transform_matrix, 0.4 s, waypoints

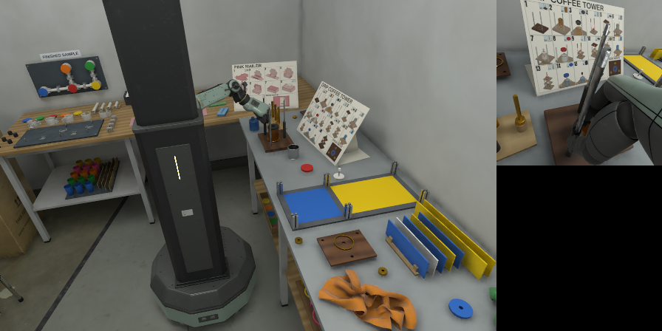R 291 -453 111, 30 -24 -92, -63 -78 -1, 2, tips 20 40 148, 22 67 150, 8 54 76, -13 51 67. Base. Camera -1309 -132 885, 83 -11 -54, -17 -98 -7
matrix: 0.715 -0.631 0.301 0.291 -0.584 -0.776 -0.238 -0.453 0.384 -0.005 -0.923 0.111; gripper: 0.002; thumb: 0.020 0.040 0.148; index: 0.022 0.067 0.150; middle: 0.008 0.054 0.076; ring: -0.013 0.051 0.067
base: 0.000 0.000 0.000

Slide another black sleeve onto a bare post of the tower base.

matrix: 0.715 -0.631 0.301 0.291 -0.585 -0.776 -0.238 -0.453 0.383 -0.006 -0.924 0.112; gripper: 0.004; thumb: 0.020 0.038 0.148; index: 0.022 0.069 0.151; middle: 0.008 0.053 0.076; ring: -0.013 0.051 0.068
base: 0.000 0.000 -0.001
